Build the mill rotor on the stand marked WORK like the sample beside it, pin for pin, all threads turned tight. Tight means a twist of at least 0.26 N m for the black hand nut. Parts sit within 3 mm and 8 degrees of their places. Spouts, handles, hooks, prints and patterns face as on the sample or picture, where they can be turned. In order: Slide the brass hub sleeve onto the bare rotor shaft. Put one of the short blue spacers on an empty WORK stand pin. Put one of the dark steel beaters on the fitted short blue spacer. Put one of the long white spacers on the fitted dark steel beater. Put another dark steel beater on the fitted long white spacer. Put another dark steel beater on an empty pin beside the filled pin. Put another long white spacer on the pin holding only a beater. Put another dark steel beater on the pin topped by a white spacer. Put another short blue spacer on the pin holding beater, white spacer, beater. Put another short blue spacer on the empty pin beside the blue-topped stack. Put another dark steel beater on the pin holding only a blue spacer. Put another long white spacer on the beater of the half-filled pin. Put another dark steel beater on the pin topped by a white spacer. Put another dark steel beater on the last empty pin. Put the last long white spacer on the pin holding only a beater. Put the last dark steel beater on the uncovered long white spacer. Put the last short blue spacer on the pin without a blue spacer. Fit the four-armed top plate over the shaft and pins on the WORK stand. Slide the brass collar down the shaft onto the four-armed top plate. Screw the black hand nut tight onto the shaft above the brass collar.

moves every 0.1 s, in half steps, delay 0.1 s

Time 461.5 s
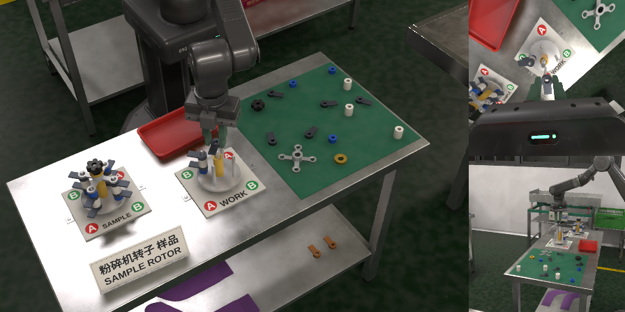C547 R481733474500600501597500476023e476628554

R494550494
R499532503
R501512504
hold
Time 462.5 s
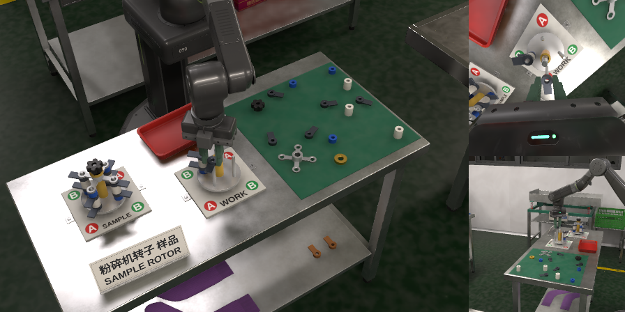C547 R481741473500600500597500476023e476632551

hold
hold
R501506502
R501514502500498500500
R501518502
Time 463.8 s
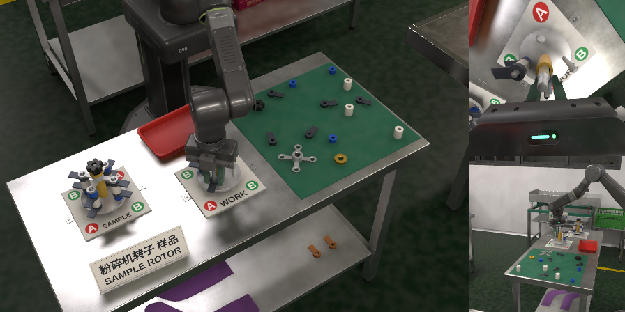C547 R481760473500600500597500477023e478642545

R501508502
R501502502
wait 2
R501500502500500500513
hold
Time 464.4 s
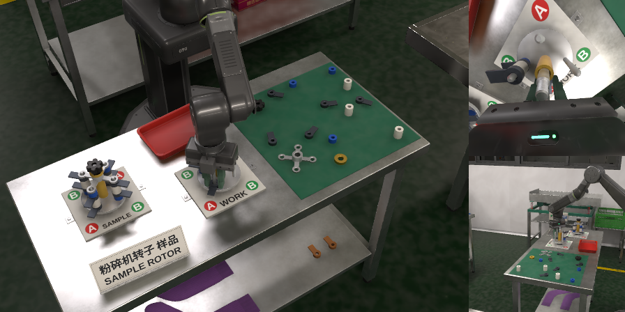C547 R481761473500600500597500477023e478643544

hold
R501498502
R499486503
R499468503
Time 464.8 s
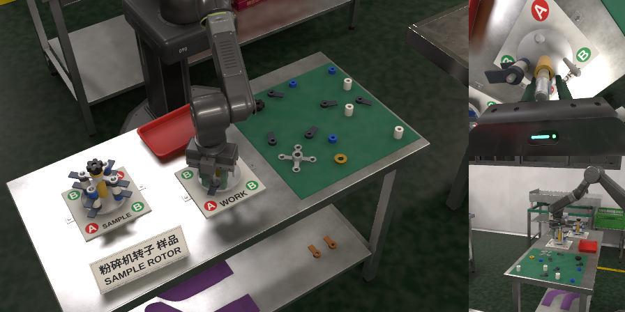C547 R481761473500600500597500477036e478642544

R501438502
R501406502
R504394505
R510402509
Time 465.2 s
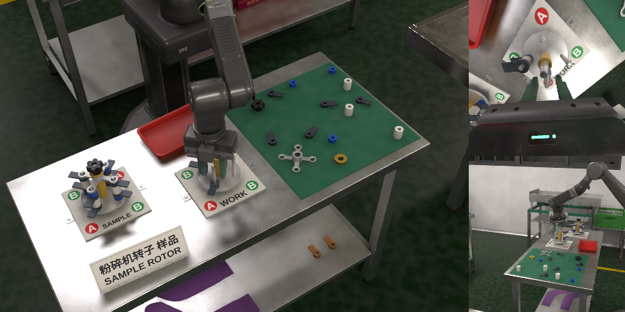C547 R481745473500600500597500477036e476633551

R533428527
R566456551
R590482570
R596500577
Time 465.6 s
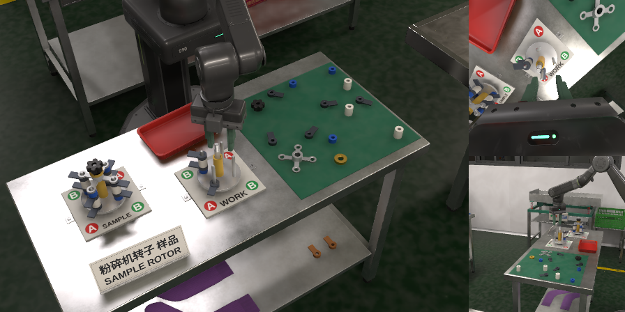C547 R491732481500600500597500477036e481624561

R596510577
R596516577
R596520577
R596524577
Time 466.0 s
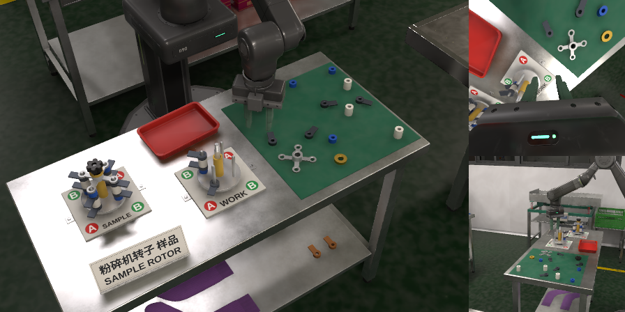C547 R516735500500600500597500477036e492620570

R595526577
R594528575
R594530575
R593532574
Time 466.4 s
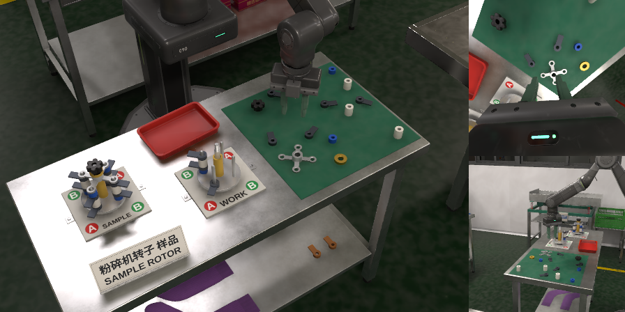C547 R535741515500600500597500477036e504622577

R593534574
R591536574
R589538573
R586540570
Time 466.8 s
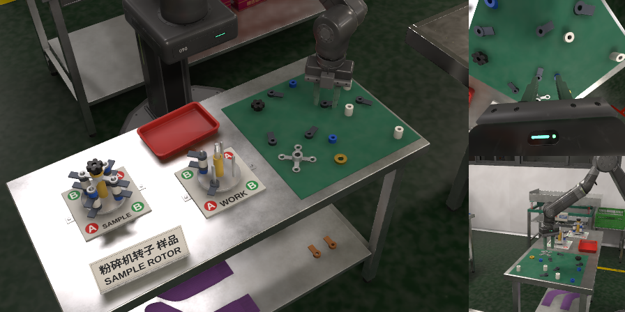C547 R556749531500600500597500477036e517627585

R570538556
R547532537
R524520519
hold
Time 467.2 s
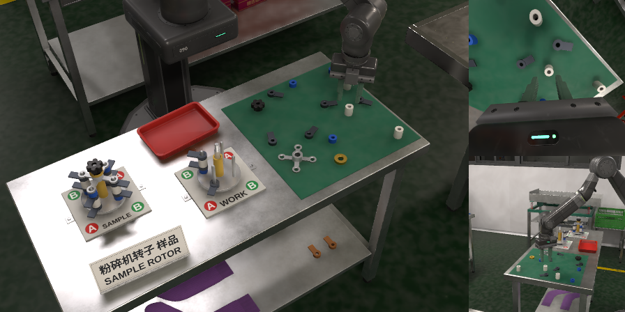C547 R570758542500600500597500477036e526632589

hold
hold
hold
hold
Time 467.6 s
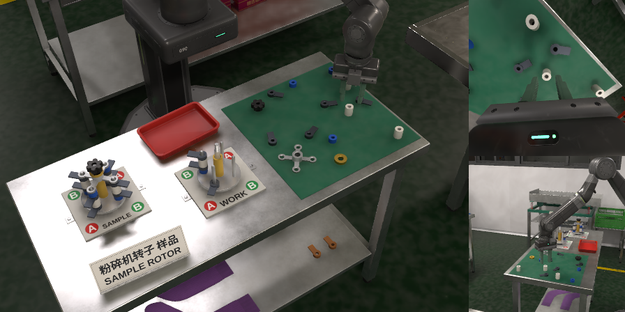C547 R570758542500600500597500477036e526632588

hold
R496498499
R495498498
hold
hold
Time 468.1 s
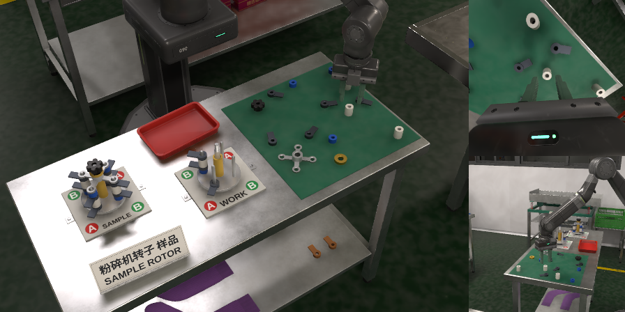C547 R569758542500600500597500477036e525632588

hold
R498512501
R498524501
R498532501
R498532501
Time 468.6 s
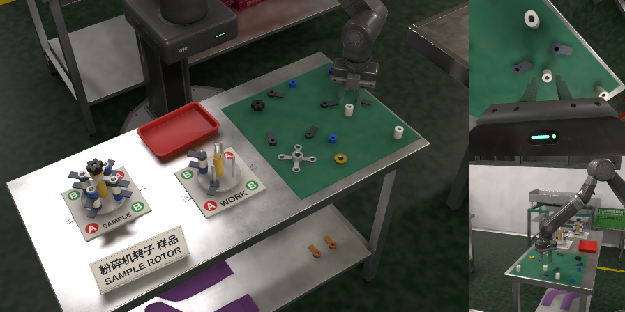C547 R569763542500600500597500477036e527635587

R498526501
R498516501
hold
hold
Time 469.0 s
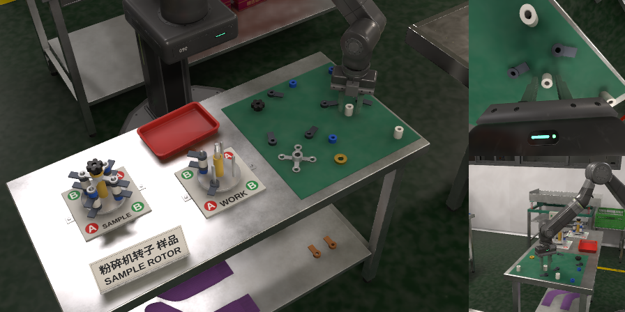C547 R569767542500600500597500477036e529638586

hold
R498498501500500500479
hold
hold
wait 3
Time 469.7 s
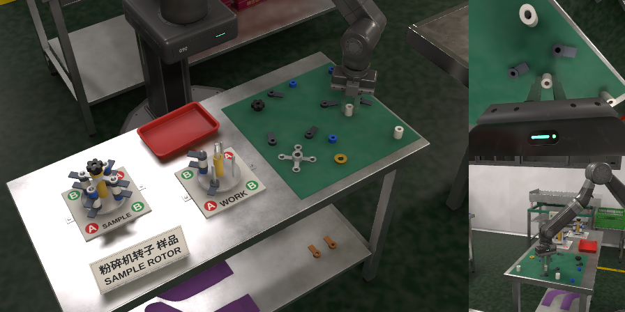C547 R570767542500600500597500477021e529638586

R496488499
R496470499500500500493
R481446488500500500504
R458426470
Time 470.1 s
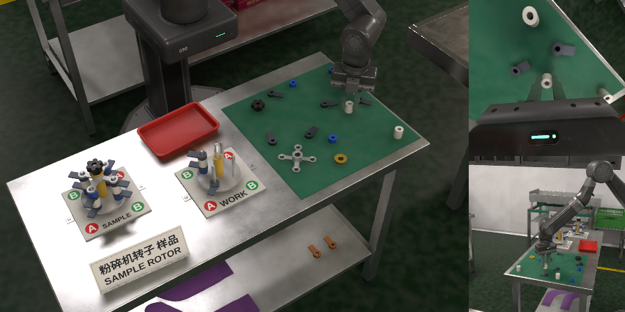C547 R568761541500600500597500477020e526633587

R437420452
R420426441
R414438435
R411446431
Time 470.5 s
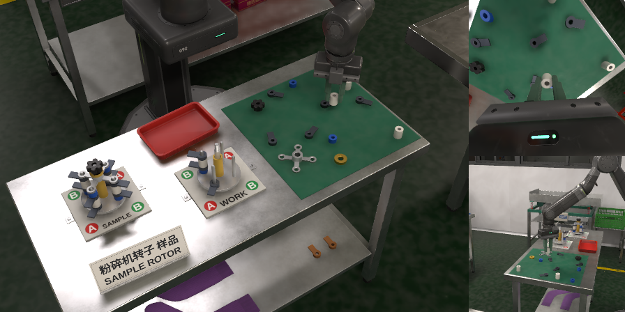C547 R549743526500600500597500477020e512623583

R406452431
R404458430
R405462427
R405466427
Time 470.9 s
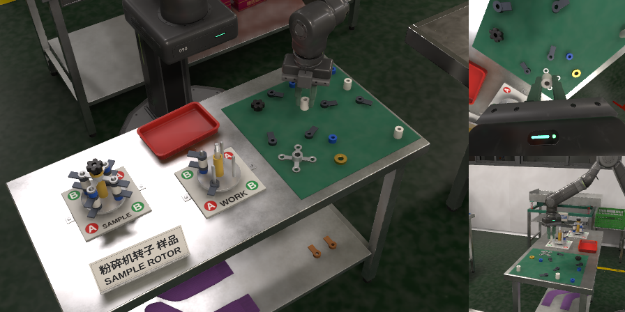C547 R528734510500600500597500477020e499619577

R405470427
R402474426
R402478426
R402482426
